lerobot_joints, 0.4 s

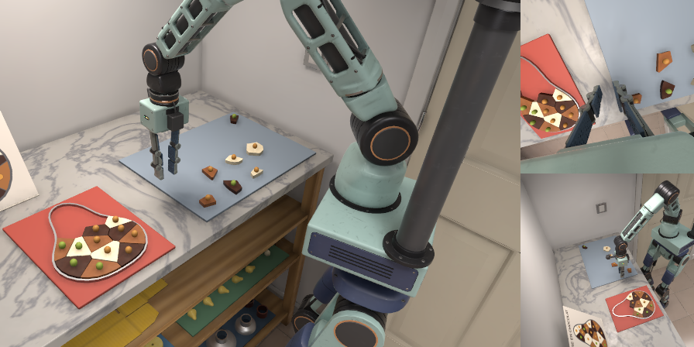R joints -27 35 -28 108 25 42 4, 501 38 99, 0 1 -100, -34 -94 -1, 28. Torso joints 425. Base. Camera -31 780 719, 29 -77 -56, -90 -42 10
{"j1.pos": -26.7, "j2.pos": 35.3, "j3.pos": -28.3, "j4.pos": 108.0, "j5.pos": 24.6, "j6.pos": 42.5, "j7.pos": 4.2, "grip.pos": 20, "t1.pos": 424.9, "forward.pos": 0.0, "left.pos": 0.0, "turn_left.pos": 0.0}

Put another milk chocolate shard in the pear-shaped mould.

{"j1.pos": -13.9, "j2.pos": 34.2, "j3.pos": -29.1, "j4.pos": 113.3, "j5.pos": 25.8, "j6.pos": 39.1, "j7.pos": -11.6, "grip.pos": 22, "t1.pos": 424.2, "forward.pos": 0.0, "left.pos": 0.0, "turn_left.pos": 0.0}
